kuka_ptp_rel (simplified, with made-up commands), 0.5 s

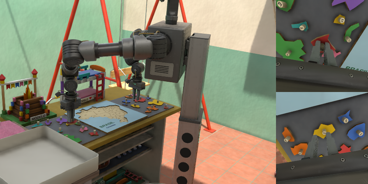R joints 78 43 -126 133 -61 -36 -74, 290 -289 77, 0 0 -100, 92 -39 0, 21. L joints 85 23 -123 88 -55 -4 136, 524 215 75, 1 0 -100, -34 -94 0, 11. Torso joints 814. Base. Camera -234 1707 798, 24 -92 -31, -96 -27 7

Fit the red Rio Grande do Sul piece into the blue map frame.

R: PTP_REL {A1 -2.92, A2 5.37, A3 2.52, A4 2.04, A5 -1.60, A6 -2.12, A7 10.02}
L: PTP_REL {A1 1.18, A2 -2.81, A3 -1.88, A4 6.06, A5 0.53, A6 -2.41, A7 -12.12}
L: GRIP(0.0)
SET_torso({t1 1.0})
